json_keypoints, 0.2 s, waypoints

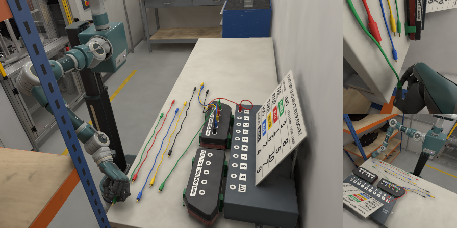R 350 -686 31, 0 -74 -68, 100 -1 1, 2, tips 18 34 106, 18 58 108, 7 45 62, -10 43 56, -22 42 51. Base. Camera 776 -1198 788, -28 79 -55, 96 27 -10
{"arm": {"points": [349.5, -597.8, 112.4, 338.7, -686.2, 31.1, 360.6, -686.4, 31.4], "thumb": [17.6, 34.4, 106.2], "index": [18.3, 57.9, 107.9], "middle": [6.6, 44.7, 62.5], "ring": [-9.9, 42.7, 55.8], "little": [-21.7, 41.8, 50.8]}, "base": [0.0, 0.0, 0.000]}

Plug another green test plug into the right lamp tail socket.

{"arm": {"points": [385.9, -575.9, 155.1, 376.4, -646.9, 58.3, 396.3, -648.6, 59.7], "thumb": [18.0, 41.9, 102.2], "index": [19.4, 50.2, 103.8], "middle": [6.6, 44.1, 63.0], "ring": [-10.1, 43.0, 55.6], "little": [-21.3, 41.7, 51.0]}, "base": [-0.2, -0.5, 0.000]}
